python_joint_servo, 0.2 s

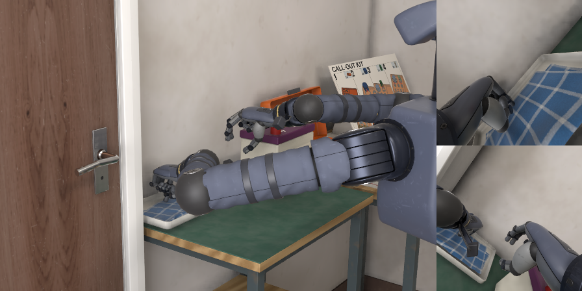R joints 84 10 -83 99 21 -69 70, 598 132 173, 50 17 -85, 76 39 52, 40, tips 15 19 124, 24 74 125, 7 74 125, -10 40 66, -22 39 60. L joints 67 50 -78 90 19 -49 63, 702 294 18, 39 13 -91, -92 1 -39, 0, tips 21 -44 81, 17 -48 125, 6 -43 75, -10 -40 66, -23 -39 60. Torso joints 581. Base. Camera -884 1220 687, 79 -55 -27, -57 -82 0
right.servo_j([1.469, 0.172, -1.450, 1.720, 0.365, -1.212, 1.216])
right.gripper.move(0.040)
right.move_thumb(0.015, 0.019, 0.124)
right.move_index(0.024, 0.074, 0.125)
right.move_middle(0.007, 0.074, 0.125)
right.move_ring(-0.010, 0.040, 0.066)
right.move_little(-0.022, 0.039, 0.060)
left.servo_j([1.161, 0.870, -1.361, 1.574, 0.336, -0.863, 1.097])
left.gripper.move(0.000)
left.move_thumb(0.021, -0.044, 0.081)
left.move_index(0.017, -0.048, 0.125)
left.move_middle(0.006, -0.043, 0.075)
left.move_ring(-0.010, -0.040, 0.066)
left.move_little(-0.023, -0.039, 0.060)
torso.move(0.581)
base.move(0.000, 0.000, 0.000)

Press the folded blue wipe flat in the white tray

right.servo_j([1.469, 0.171, -1.450, 1.719, 0.366, -1.211, 1.216])
right.move_index(0.023, 0.074, 0.125)
right.move_little(-0.021, 0.040, 0.059)
left.servo_j([1.158, 0.863, -1.361, 1.569, 0.331, -0.864, 1.100])
left.move_thumb(0.022, -0.044, 0.081)
left.move_index(0.017, -0.048, 0.124)
